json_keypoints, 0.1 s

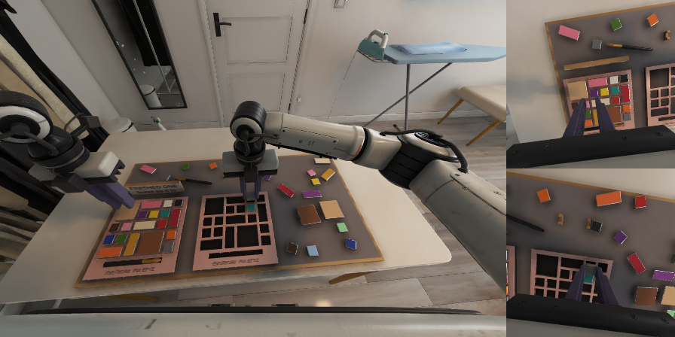R 421 7 857, 0 0 -100, 8 -100 0, 24. L 363 343 905, 0 -1 -100, 8 -100 1, 22. Base. Head 0 50. Camera 147 0 1304, 64 0 -77, 0 -100 0
{"right": {"points": [420.7, 7.8, 977.1, 419.1, 29.4, 857.0, 422.5, -14.6, 857.2]}, "left": {"points": [363.0, 343.5, 1024.6, 365.0, 321.6, 904.8, 361.7, 363.6, 904.5]}, "base": [0.0, 0.0, 0.000], "head": [0.001, 0.871]}

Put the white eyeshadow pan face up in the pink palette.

{"right": {"points": [421.3, 8.9, 976.9, 420.4, 27.2, 856.9, 423.2, -9.1, 856.9]}, "left": {"points": [363.1, 344.4, 1024.6, 364.8, 323.3, 904.7, 361.5, 365.4, 904.6]}}
